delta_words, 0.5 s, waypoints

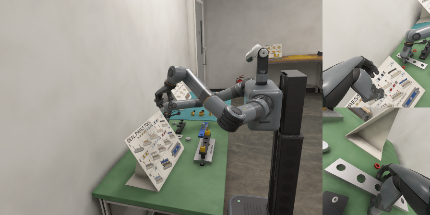R -37 719 1421, 0 100 0, -54 0 -84, 31, tips 17 13 110, 27 79 111, 6 44 75, -13 40 66. L -14 386 1136, 0 100 0, 79 0 -62, 42, tips 17 -18 123, 26 -76 124, 6 -77 124, -13 -40 66. Base. Camera 721, -3 33 94, 100 10 0

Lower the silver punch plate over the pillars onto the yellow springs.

R down 6 tipaway 0 close 5t500505499i500495499m500500499r500500499 L right 0 open 1t500499500i500500500m500500500r500500499 B500500500
